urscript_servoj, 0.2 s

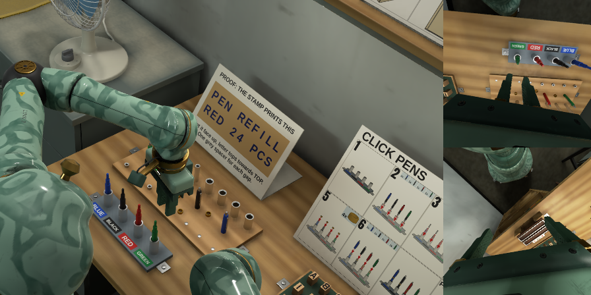R joints 127 12 -97 113 144 -95 125, 349 6 244, 0 0 -100, 0 100 0, 110. L joints 70 93 -61 127 125 -108 91, 347 417 142, 0 1 -100, -37 93 1, 22. Torso joints 291. Base. Camera 166 -477 1159, 22 70 -68, 97 -21 10
servoj([2.2233, 0.2154, -1.6966, 1.9694, 2.5104, -1.6526, 2.1779]) # right
rq_move(0) # right
servoj([1.2165, 1.6171, -1.0684, 2.2130, 2.1824, -1.8895, 1.5810]) # left
rq_move(205) # left
set_torso([0.291])
set_base([0.000, 0.000, 0.0000])

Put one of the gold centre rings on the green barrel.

servoj([1.2467, 1.5223, -1.0172, 2.0304, 2.2506, -2.0257, 1.3850]) # left
set_base([0.000, 0.000, 0.0004])
